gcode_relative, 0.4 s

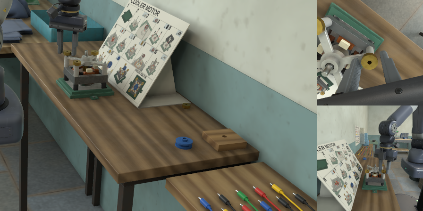R 391 292 940, 0 0 -100, -80 60 0, 35. Camera -128 -1303 1442, 45 81 -37, 89 -44 10

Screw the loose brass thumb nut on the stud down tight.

G91 G1 X0.1 Y-0.3 Z0.2 A-0.1 B0.1 C23.2 S35.2
